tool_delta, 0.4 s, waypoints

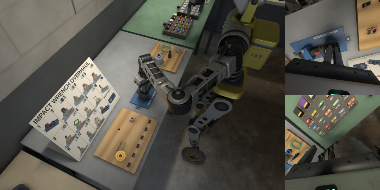R 375 722 1320, 0 100 0, 81 0 58, 110. L 14 817 680, 0 100 0, -81 0 -58, 8. Base. Camera 911, 0 79 62, 100 0 0

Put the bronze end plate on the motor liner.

R500500500 L578608491496499541501 B500500500
